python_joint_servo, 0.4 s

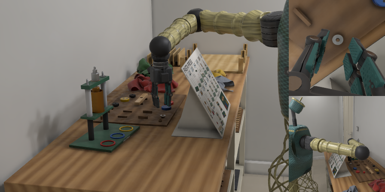R joints 80 88 93 132 -95 -85 143, 491 -428 79, 0 1 -100, -99 14 0, 37. Torso joints 676. Base. Camera 1359 1245 643, -41 -87 -27, -90 44 -4
arm.servo_j([1.394, 1.533, 1.623, 2.312, -1.658, -1.478, 2.495])
arm.gripper.move(0.037)
torso.move(0.676)
base.move(0.000, 0.000, 0.000)

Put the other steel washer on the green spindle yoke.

arm.servo_j([1.380, 1.528, 1.599, 2.316, -1.683, -1.456, 2.505])
